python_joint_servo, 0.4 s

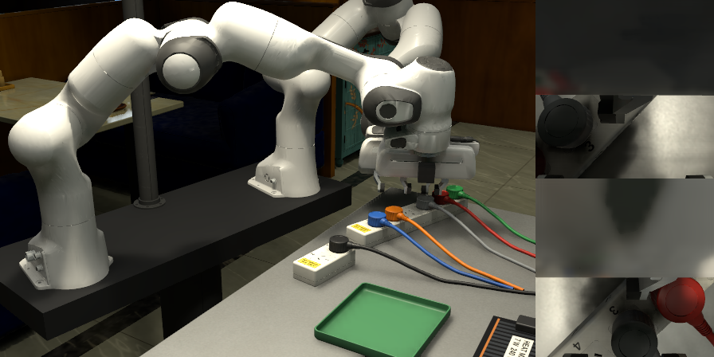R joints 34 47 12 70 4 63 -85, 598 175 80, -13 16 -98, 81 59 -1, 48. L joints 107 -54 -108 143 -91 12 17, 536 194 60, 37 -53 -76, -81 -59 2, 80. Camera 1314 -993 588, -67 66 -34, 71 71 -2
right.servo_j([0.599, 0.824, 0.207, 1.219, 0.062, 1.095, -1.490])
right.gripper.move(0.048)
left.servo_j([1.863, -0.942, -1.887, 2.487, -1.584, 0.206, 0.299])
left.gripper.move(0.080)

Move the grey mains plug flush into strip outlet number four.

right.servo_j([0.611, 0.856, 0.208, 1.169, 0.058, 1.105, -1.481])
left.servo_j([1.881, -0.951, -1.901, 2.470, -1.592, 0.208, 0.303])
